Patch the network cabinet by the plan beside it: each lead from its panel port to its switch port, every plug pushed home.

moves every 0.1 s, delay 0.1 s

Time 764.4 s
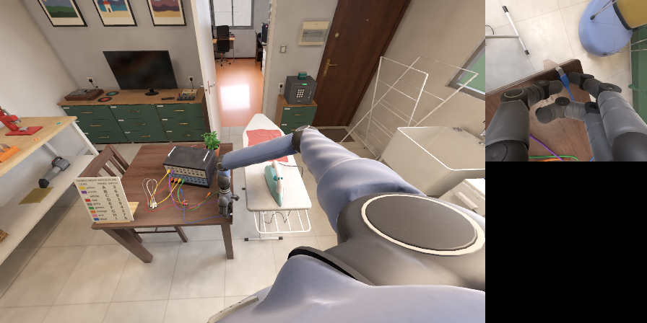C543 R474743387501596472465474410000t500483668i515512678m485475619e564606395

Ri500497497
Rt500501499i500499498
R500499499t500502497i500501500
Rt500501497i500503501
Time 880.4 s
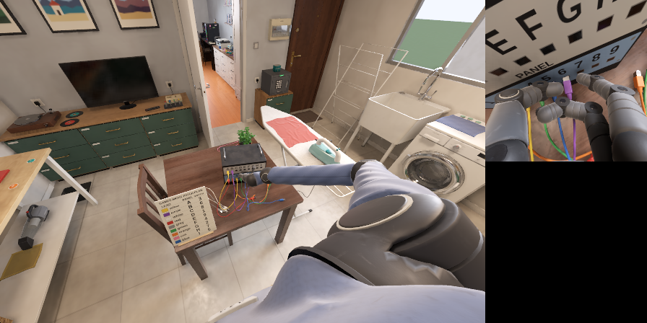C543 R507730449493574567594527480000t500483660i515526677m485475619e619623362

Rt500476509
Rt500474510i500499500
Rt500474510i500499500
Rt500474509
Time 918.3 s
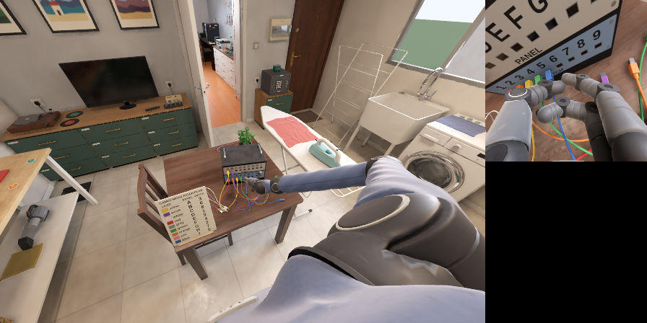C543 R510729441482569570590541483000t500488668i515501671m485475619e628616360

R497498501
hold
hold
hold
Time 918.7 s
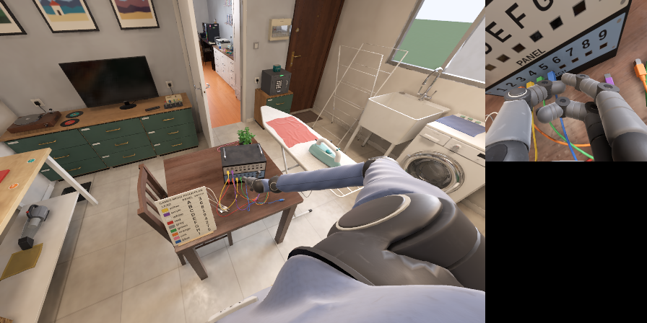C543 R509729442482569570589541483000t500488668i515501671m485475619e627617360

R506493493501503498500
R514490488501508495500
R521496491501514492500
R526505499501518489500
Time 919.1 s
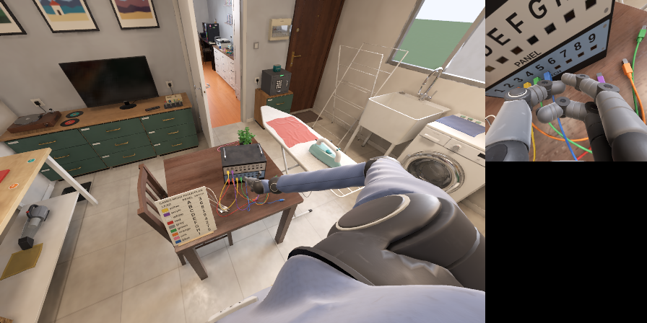C543 R515728440493569572589536474000t500488668i515501671m485475619e627617360

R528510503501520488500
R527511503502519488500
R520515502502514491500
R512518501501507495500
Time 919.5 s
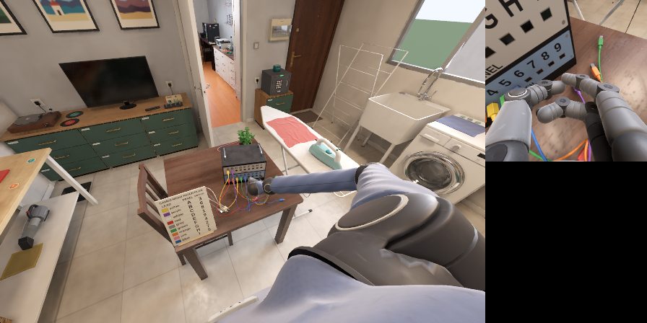C543 R526733441521567572585524453000t500488668i515501671m485475619e621625359

R506514499500503498500
R502506498
hold
hold
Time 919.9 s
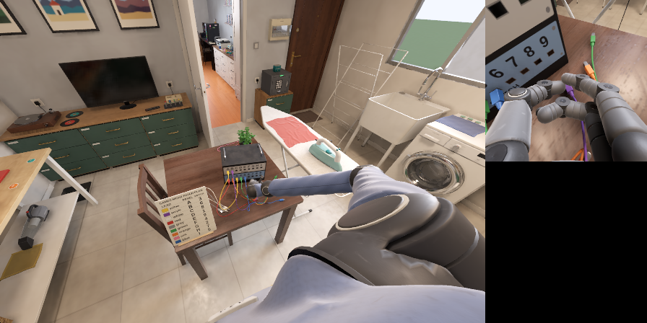C543 R528737441524566571584523451000t500488668i515501671m485475619e619627360

hold
hold
Rt500490501i500518507
hold
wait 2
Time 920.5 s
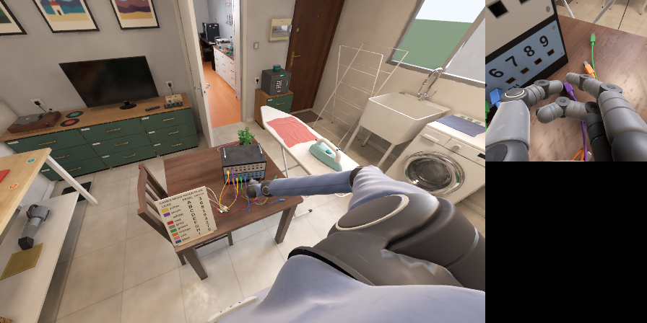C543 R528737441524566571584523451000t500479669i515515677m485475619e619627360

hold
hold
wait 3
R498504496501505495500
R496510494501508492500
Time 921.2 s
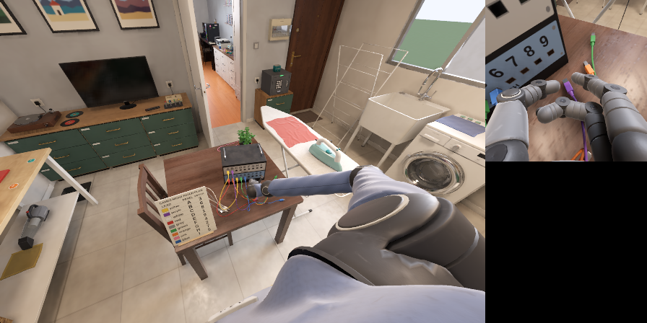C543 R528738441527565571583521449000t500478669i515518678m485475619e616629360

R496513494501506494500
R499511498
R500506502
R500502505
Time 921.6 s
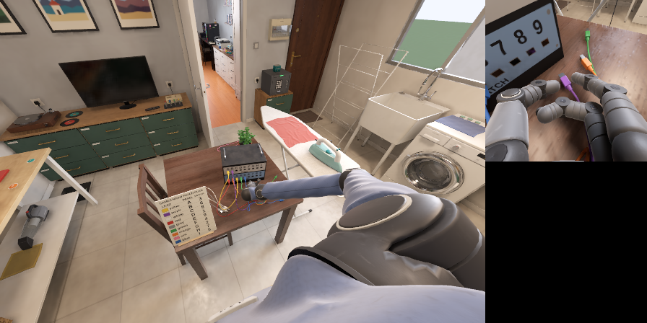C543 R527743441534563570582517445000t500478669i515518678m485475619e611633361

R501499504
R500499503
hold
hold
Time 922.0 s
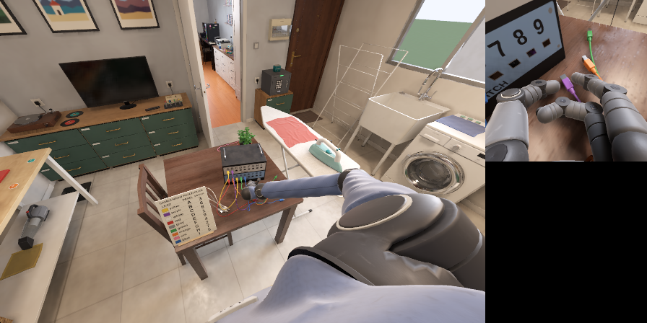C543 R527744442534563569582517445000t500478669i515518678m485475619e610634361

hold
R501500499499500499500
R501502500
R501502500500499500500
Rt500501499
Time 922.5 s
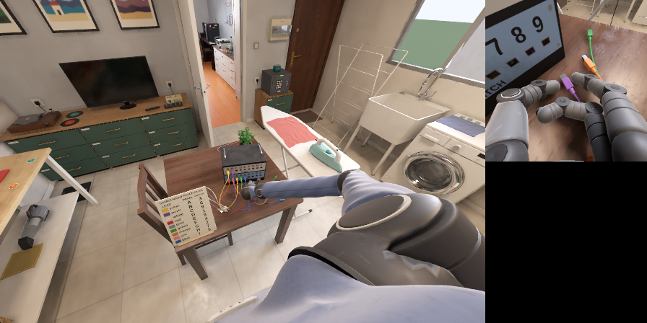C543 R528744443534564569582516445000t500478669i515518678m485475619e610634361

R500499499500500500500t500501497
R500499499t500499497
hold
Rt500500497
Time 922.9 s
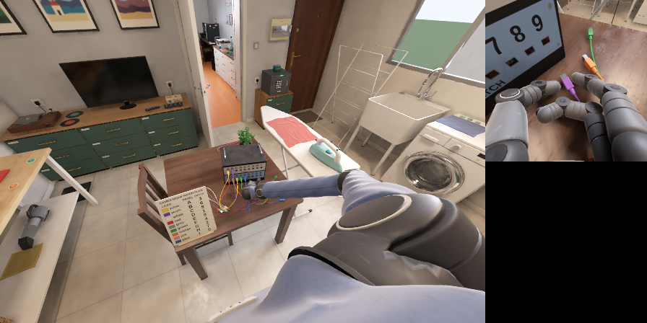C543 R528745443534564569582516445000t500478666i515518678m485475619e610634361

R499499499t500501500
R499500499t500501502
hold
R500500499t500500503i500500501
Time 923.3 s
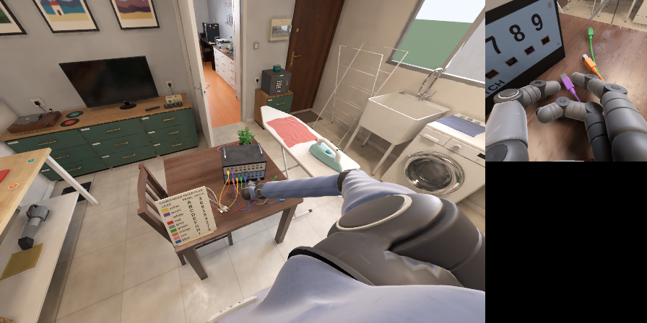C543 R528745443534564569582516445000t500479666i515519678m485475619e610634361

Rt500501502
Rt500501500
Rt500502499
Rt500502497
Rt500516496i500482493
